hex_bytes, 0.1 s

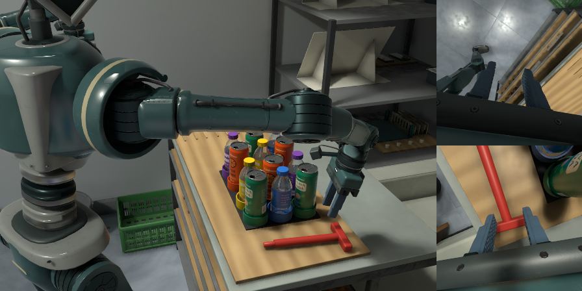R 274 653 903, -26 97 -1, -5 0 100, 41. L -459 427 1370, 0 100 0, 81 0 58, 41. Base. Camera 763, -1 46 89, 100 2 0

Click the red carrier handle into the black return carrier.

7BE7B689081781F7ADA0E800800800800800800A07800800800
